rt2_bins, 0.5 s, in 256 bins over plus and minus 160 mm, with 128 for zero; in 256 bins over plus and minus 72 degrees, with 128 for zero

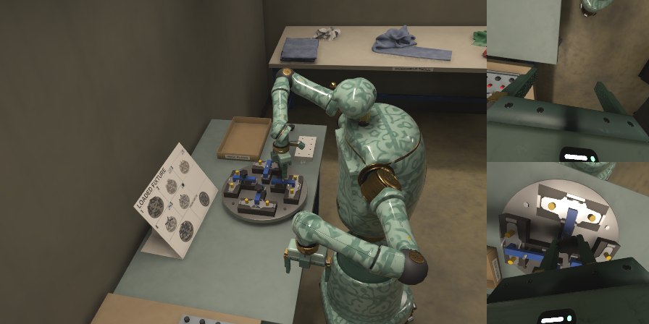R 367 -143 970, -1 1 -100, -24 97 1, 34. L 341 451 1045, 0 0 -100, -94 34 0, 110. Base. Camera 453 1275 2126, 4 -79 -61, -100 1 -9

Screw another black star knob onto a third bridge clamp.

0 128 127 121 128 128 129 255 128 128 128 128 128 128 0 128 128 128
